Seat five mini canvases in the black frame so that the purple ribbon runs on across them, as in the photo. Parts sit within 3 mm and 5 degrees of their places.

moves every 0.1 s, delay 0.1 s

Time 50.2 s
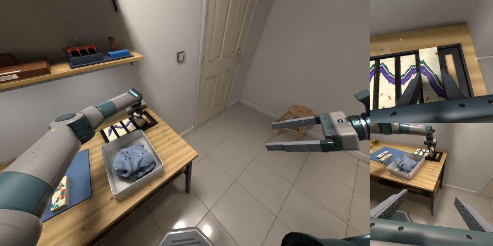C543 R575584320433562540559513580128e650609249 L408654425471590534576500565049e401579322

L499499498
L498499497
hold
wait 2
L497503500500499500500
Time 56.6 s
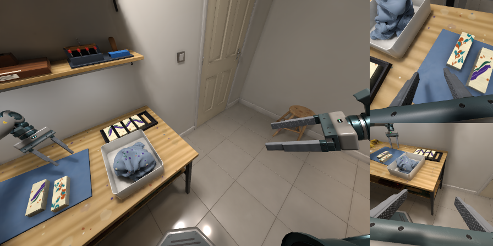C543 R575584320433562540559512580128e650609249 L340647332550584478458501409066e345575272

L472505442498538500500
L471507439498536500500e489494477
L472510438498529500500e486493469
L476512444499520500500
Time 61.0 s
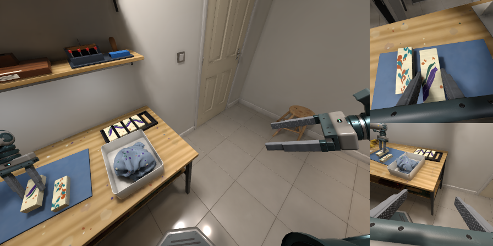C543 R575584321433562540559512580128e650609250 L329654297530583453416500445049e337571252

L521486568500473500500
L522489566500467500500
L522491561500465500500
L522493558500464500500
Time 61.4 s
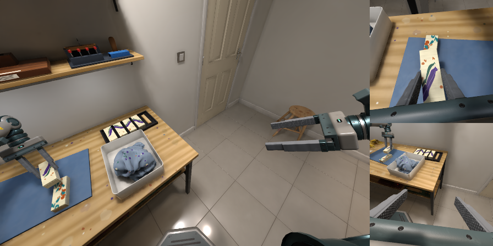C543 R575584321433562540559512580128e650608249 L335648318543583463435500424049e343574268

L522494558501464500500
L523495558501463501500
L524496557501463501500
L524496556501463500500e499499500
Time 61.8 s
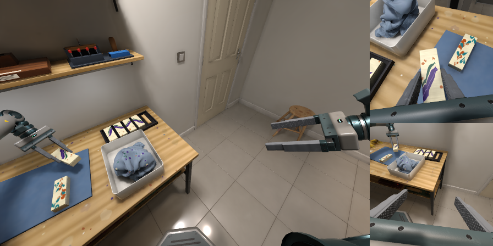C543 R575584320433562540559512580128e650609249 L343646341554583487478499403049e347576276

L525496556501464500500e499500497
L525496556501463500500e497500496
L526497555501463500500
L527497554502463500500
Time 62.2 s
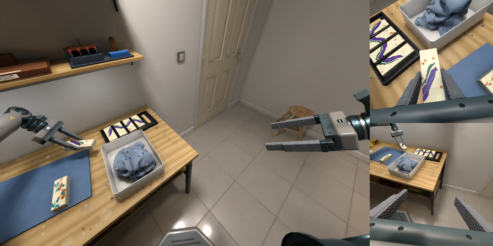C543 R575584320433562540559512580128e650609249 L352645361554583511521499402049e346575275

L528497552502463500500
L529497551502464500500
L530498550501464500500
L531499549502464500500
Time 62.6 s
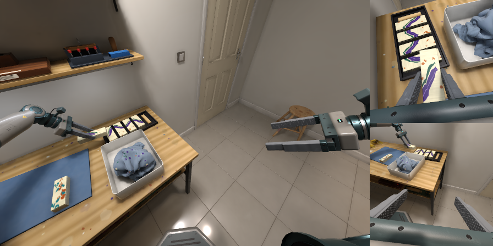C543 R575584320433562540559512580128e650608249 L360645377546583531556500417049e346576274

L532499547502464500500
L532499545502464500500
L532499542501465500500
L533499540501466500500
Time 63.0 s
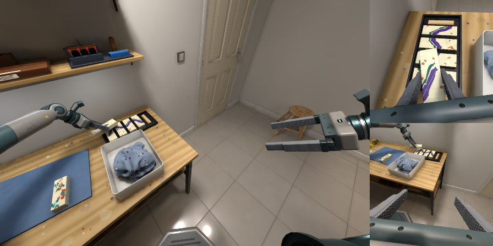C543 R575584320433562540559512580128e650608249 L370645394529583547585500448049e348575277

L533499538501467500500
L534500538501466500500
L535501537501464501500
L537501537501463501500
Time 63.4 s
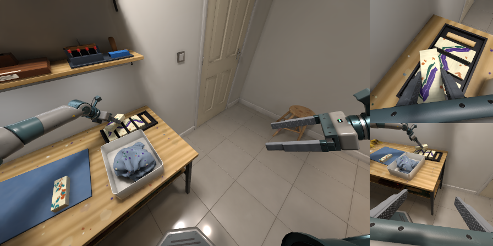C543 R575584320433562540559512580128e650608249 L381646407508583555599500485049e355574289

L538501535501463501500
L538502533501463501500
L541503532501464501500
L545505532501466501500
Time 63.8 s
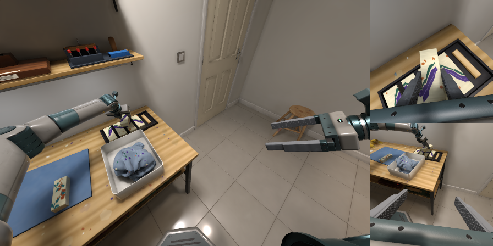C543 R575584320433562540559512580128e650608249 L393647420484583553596500528049e372577306

L549507532501470501500
L550509530500477501500
L546511526500485501500
L535512517
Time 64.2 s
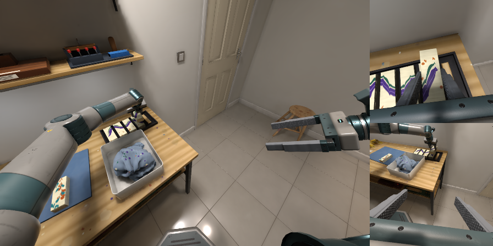C543 R575584320433562540559512579128e650608249 L409649432466583544580501560049e402579323

L522512510501497500500
L510509503
hold
hold
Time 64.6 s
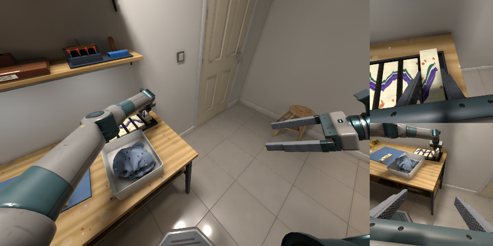C543 R574584320433562540559513580128e649608249 L419654437463583542575501566049e422581328

hold
hold
hold
hold
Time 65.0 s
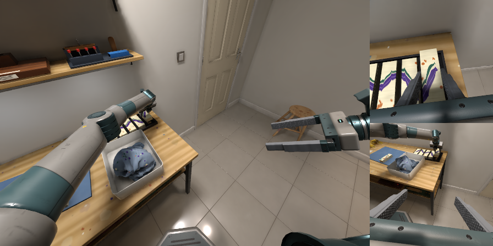C543 R575584320433562540559513580128e650608249 L419654437463583542575500566049e423581328

L498499497
hold
hold
hold
L499502498
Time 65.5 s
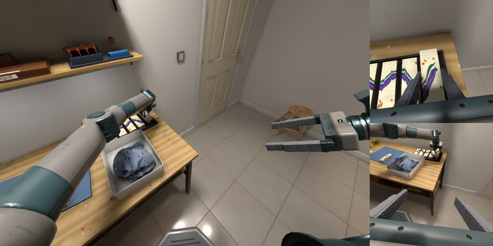C543 R575584320433562540559513580128e650608249 L419654437463583542576500566049e422581327

L499506497
L499511497
L499514497
L500514498
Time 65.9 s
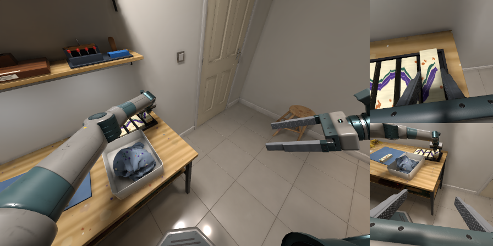C543 R575584320433562540559513580128e650608249 L419658437463583542575500566049e424583327

L500513498
L499511498
L499509497
L499507497
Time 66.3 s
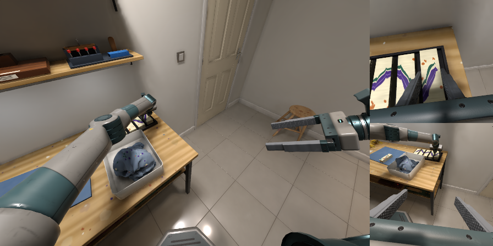C543 R575584320433562540559513580128e649608249 L419662437463583542576500566050e427584327

L499506498
hold
hold
hold
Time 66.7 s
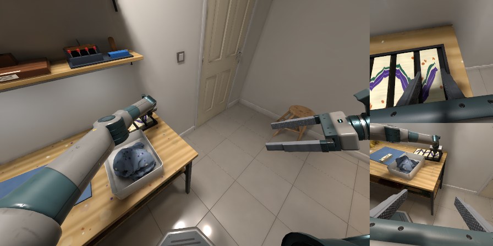C543 R575584320433562540559512580128e649608249 L419664437463583542576500566049e429585328

hold
L499499498
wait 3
L499499498500500500510
L499499498500500500507
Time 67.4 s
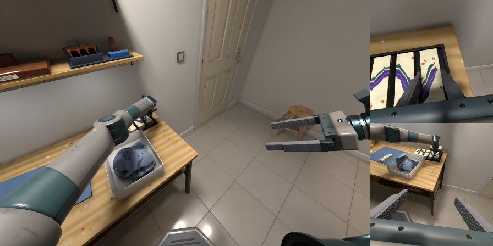C543 R575584320433562540559513580128e649608249 L419664437463583542576501566049e429585327

hold
hold
L499497497
L499493497
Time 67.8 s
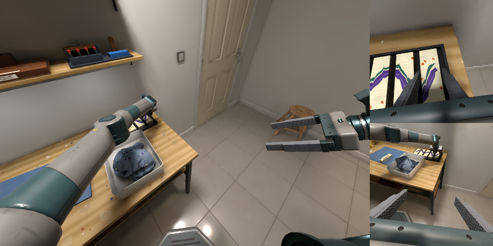C543 R575584320433562540559513580128e650608249 L419664437463583542576501566056e430585327

L499487497
L499478497
L499470496
L499464492
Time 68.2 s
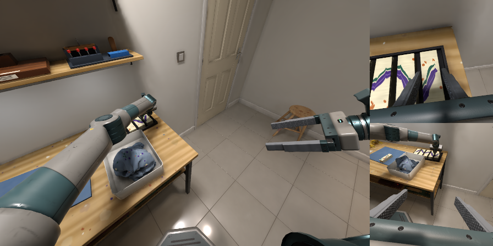C543 R575584320433562540559513580128e649608249 L419660437463583542576501566056e426584327

L500461485500500500540
L501458474500500500540
L502457465500500499540
L502460457499500499533
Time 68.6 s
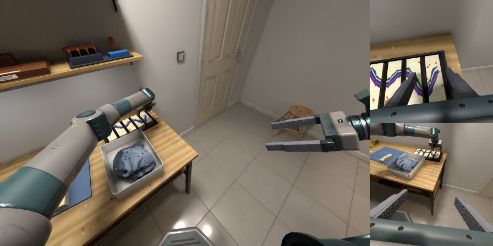C543 R575584320433562540559513580128e649608249 L419648433462582543576501565095e412578326

L502465456
L502473458
L502479465
L501485473
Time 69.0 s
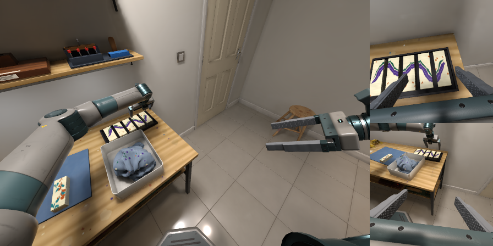C543 R575584320433562540559513580128e650609249 L421635418463582543576500565128e393573320

L501490481
hold
hold
hold
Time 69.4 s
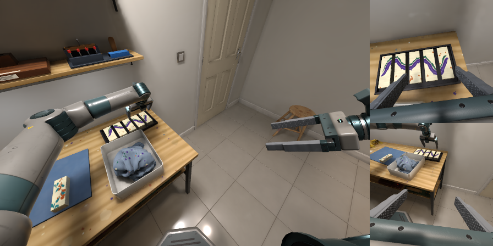C543 R575584320433562540559513580128e650609249 L421631412463583542576500565128e390572319

hold
hold
hold
hold
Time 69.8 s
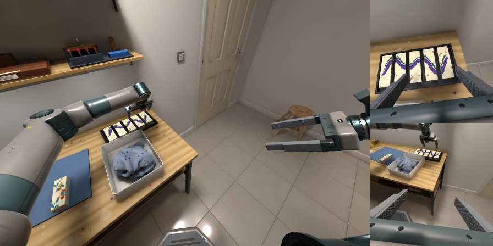C543 R575584320433562540559513580128e650608249 L421631412463583542576501565128e390572319

hold
hold
hold
hold
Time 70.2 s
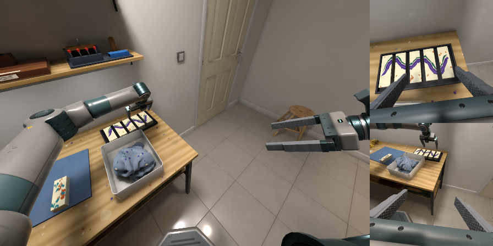C543 R575584320433562540559513580128e650608249 L421631412463583542576501565128e390572319

done
